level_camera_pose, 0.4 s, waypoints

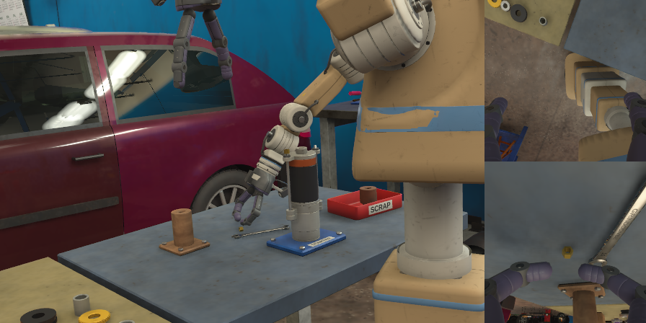R -41 449 1466, -53 82 -20, 35 0 -94, 25, tips 0 -21 130, 0 21 131. L -61 44 928, 0 100 0, 44 0 90, 126, tips 0 75 146, 0 -74 147. Base. Camera 470, -1 19 98, 100 7 0
R490612617447582480535500406025t500500500i500500500 L485511482500600500544500590126t500500500i500500500 B500500500

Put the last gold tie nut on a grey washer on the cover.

R489612616447582480535500406026
